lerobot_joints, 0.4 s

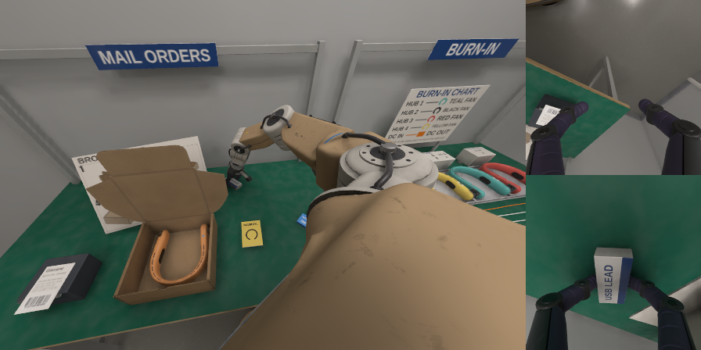R joints 79 43 -122 49 -33 9 26, 528 -504 16, 35 -4 -93, 10 99 -1, 34, tips 0 -27 145, 0 24 146. L joints 111 48 -111 100 -72 -5 42, 483 361 226, 34 6 -94, 14 98 11, 67, tips 0 42 146, 0 -42 147. Torso joints 576. Base. Head -57 42. Camera 64 -70 632, 40 -62 -68, -83 -55 0
{"right_j1.pos": 78.9, "right_j2.pos": 42.6, "right_j3.pos": -122.4, "right_j4.pos": 49.2, "right_j5.pos": -32.7, "right_j6.pos": 9.0, "right_j7.pos": 25.8, "right_grip.pos": 27, "right_thumb_x.pos": 0.0, "right_thumb_y.pos": -26.6, "right_thumb_z.pos": 145.3, "right_index_x.pos": 0.0, "right_index_y.pos": 23.9, "right_index_z.pos": 145.6, "left_j1.pos": 111.1, "left_j2.pos": 47.6, "left_j3.pos": -110.9, "left_j4.pos": 99.7, "left_j5.pos": -72.3, "left_j6.pos": -5.1, "left_j7.pos": 42.1, "left_grip.pos": 53, "left_thumb_x.pos": 0.0, "left_thumb_y.pos": 42.2, "left_thumb_z.pos": 146.3, "left_index_x.pos": 0.0, "left_index_y.pos": -41.5, "left_index_z.pos": 146.9, "t1.pos": 575.9, "forward.pos": 0.0, "left.pos": 0.0, "turn_left.pos": 0.0, "pan.pos": -56.6, "tilt.pos": 42.4}

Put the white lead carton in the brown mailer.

{"right_j1.pos": 87.3, "right_j2.pos": 47.5, "right_j3.pos": -121.5, "right_j4.pos": 58.7, "right_j5.pos": -39.7, "right_j6.pos": 6.0, "right_j7.pos": 25.5, "right_grip.pos": 15, "right_thumb_x.pos": 0.0, "right_thumb_y.pos": -12.3, "right_thumb_z.pos": 141.3, "right_index_x.pos": 0.0, "right_index_y.pos": 2.9, "right_index_z.pos": 138.6, "left_j1.pos": 111.1, "left_j2.pos": 47.6, "left_j3.pos": -110.9, "left_j4.pos": 99.7, "left_j5.pos": -72.3, "left_j6.pos": -5.1, "left_j7.pos": 42.1, "left_grip.pos": 54, "left_thumb_x.pos": 0.0, "left_thumb_y.pos": 42.1, "left_thumb_z.pos": 145.6, "left_index_x.pos": 0.0, "left_index_y.pos": -41.8, "left_index_z.pos": 146.9, "t1.pos": 576.0, "forward.pos": 0.0, "left.pos": 0.0, "turn_left.pos": 0.0, "pan.pos": -56.6, "tilt.pos": 42.4}
